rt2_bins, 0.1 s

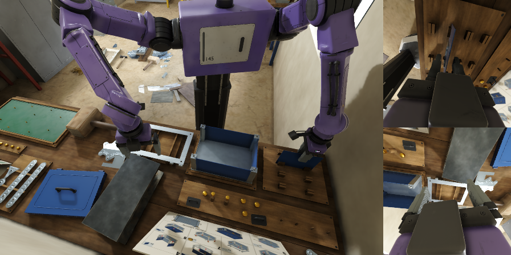R 468 -331 241, 0 0 -100, 0 -100 0, 94. L 465 281 100, 0 0 -100, 94 -34 1, 30. Base. Camera 797 -169 765, -62 2 -78, 8 100 -4

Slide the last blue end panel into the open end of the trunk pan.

0 128 128 128 128 128 128 0 128 128 128 128 128 128 174 128 128 128
